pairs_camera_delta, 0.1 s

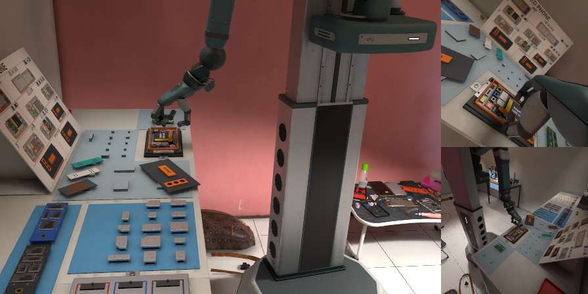R -142 -56 1369, -3 93 38, -100 -2 -5, 18, tips 17 24 107, 17 70 108, 6 44 74. Base. Camera 527, 3 -93 -38

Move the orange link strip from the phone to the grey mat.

position x=+0 y=+0 z=-1 rotation rx=+0.1 ry=+0.0 rz=+0.0 grip=-1 thumb thumb_x=+0 thumb_y=-1 thumb_z=+1 index index_x=+0 index_y=-1 index_z=+0 middle middle_x=+0 middle_y=+0 middle_z=+0 | base forward=-16 left=+0 turn_left=+1.7
